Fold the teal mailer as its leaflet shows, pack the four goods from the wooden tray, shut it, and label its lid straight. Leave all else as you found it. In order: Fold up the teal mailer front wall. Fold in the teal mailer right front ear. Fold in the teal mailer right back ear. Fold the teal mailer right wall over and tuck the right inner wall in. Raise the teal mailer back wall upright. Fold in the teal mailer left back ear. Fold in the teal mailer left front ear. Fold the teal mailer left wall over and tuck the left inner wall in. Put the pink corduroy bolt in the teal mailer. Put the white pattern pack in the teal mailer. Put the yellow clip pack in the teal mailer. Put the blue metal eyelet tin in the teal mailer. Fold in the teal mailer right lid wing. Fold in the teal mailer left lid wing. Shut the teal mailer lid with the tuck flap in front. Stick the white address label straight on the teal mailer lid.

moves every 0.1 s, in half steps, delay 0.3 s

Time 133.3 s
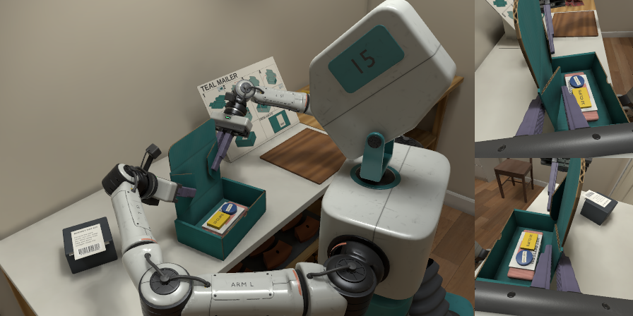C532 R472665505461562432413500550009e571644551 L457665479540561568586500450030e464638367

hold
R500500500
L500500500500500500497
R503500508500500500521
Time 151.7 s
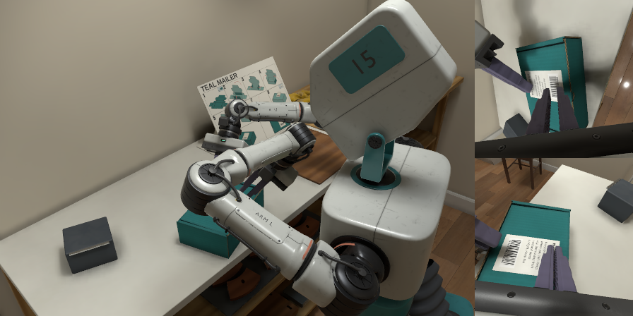C532 R471679492468570436410500544003e565646548 L494673483448582525573557464013e479614410

L466536519
L488530505
L500518500
L500506500
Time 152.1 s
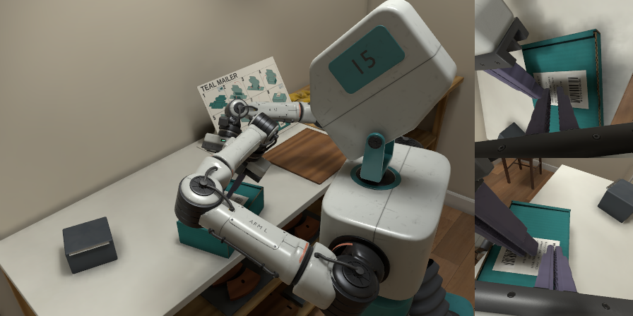C532 R471679492468570436410500544003e565646548 L481678489458589520580546461013e476620408

L498494500
L502484498
L529488485
L552502475
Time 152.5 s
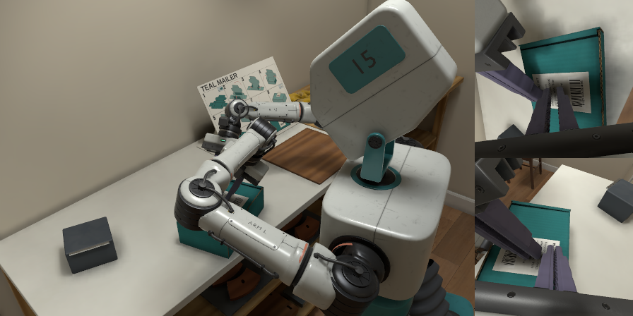C532 R471679492468570436410500544003e565646548 L480680490458588521579547461013e475622409

L539514483
L513522493
hold
R502502504
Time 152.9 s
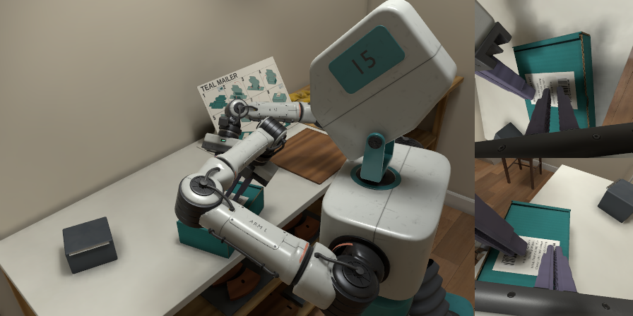C532 R471679492468570436410500544003e565646548 L487679486458588521579547461013e476620408

R509470515 L498496500
R521436532 L496476500500502498500
R537440559 L496440496507504493500
R551468580500498500540 L493416487513506487540
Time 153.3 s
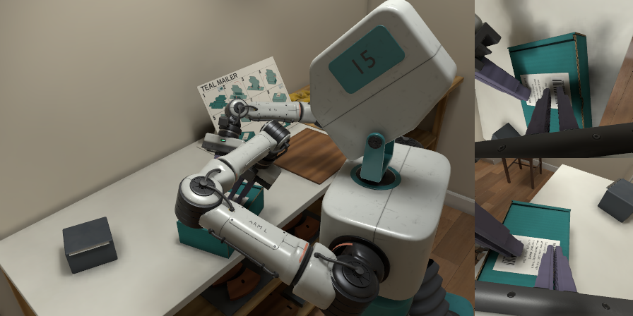C532 R471679492469571436410500544003e565646548 L488680486458588521579547461013e476621409

R556484587500498500540 L481428464515510485540
R556488587500500500540 L467450439515510485540
R556488585500500498540 L459472421515508485540
R558488587500500498540e545490512 L457486417515508485540
